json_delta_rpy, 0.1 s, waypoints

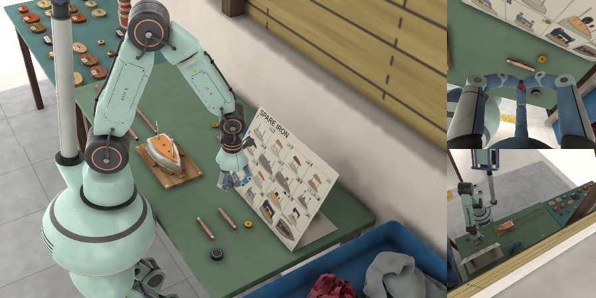R 291 -145 135, 0 -1 -100, -14 -99 1, 11, tips 0 -13 132, 11 6 132, -12 7 132. Base. Camera -335 -1155 1246, 39 67 -63, 86 -51 0

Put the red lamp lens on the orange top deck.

{"arm": {"position": {"x": -1.1, "y": 95.7, "z": 21.7}, "rotation": {"roll": 0.5, "pitch": 0.0, "yaw": 0.3}, "grip": 0.00, "thumb": {"thumb_x": 0.0, "thumb_y": 2.3, "thumb_z": -1.5}, "index": {"index_x": -4.6, "index_y": -2.4, "index_z": -3.0}, "middle": {"middle_x": 4.2, "middle_y": -2.1, "middle_z": -2.3}}, "base": {"forward": -0.2, "left": -0.2, "turn_left": 0.0}}
